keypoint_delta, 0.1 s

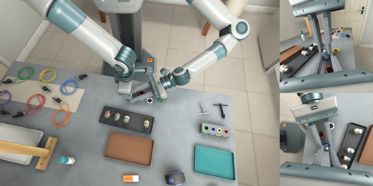R -59 656 314, 0 100 -1, -11 -1 -99, 23. L -52 687 316, -91 33 -25, -27 0 96, 34. Camera 703, -1 90 44, 100 1 0

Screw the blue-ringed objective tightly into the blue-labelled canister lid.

R500500500496500496505500504 L500500500501500496499500505
